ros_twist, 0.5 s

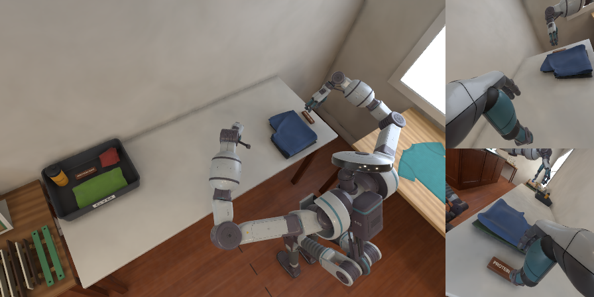R 703 -408 114, 0 7 -100, 7 100 7, 57, tips 22 19 153, 30 97 155, 5 97 154. L 686 295 263, 9 -10 -99, -65 75 -13, 94, tips 21 -1 154, 30 -115 155, 6 -115 155. Base. Camera 41 941 1546, 41 -36 -84, -55 -83 8

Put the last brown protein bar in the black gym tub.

right_twist: {linear: {x: 0.000, y: -0.002, z: -0.113}, angular: {x: 0.00, y: 0.01, z: -0.05}}
right_gripper: {position: 0.057}
right_thumb: {thumb_x: 0.000, thumb_y: 0.000, thumb_z: 0.000}
right_index: {index_x: 0.000, index_y: 0.000, index_z: 0.000}
right_middle: {middle_x: 0.000, middle_y: 0.000, middle_z: 0.000}
left_twist: {linear: {x: 0.000, y: 0.000, z: 0.000}, angular: {x: 0.00, y: 0.00, z: 0.00}}
left_gripper: {position: 0.094}
left_thumb: {thumb_x: 0.000, thumb_y: 0.000, thumb_z: 0.000}
left_index: {index_x: 0.000, index_y: 0.000, index_z: 0.000}
left_middle: {middle_x: 0.000, middle_y: 0.000, middle_z: 0.000}
cmd_vel: {linear: {x: 0.000, y: 0.000}, angular: {z: 0.000}}
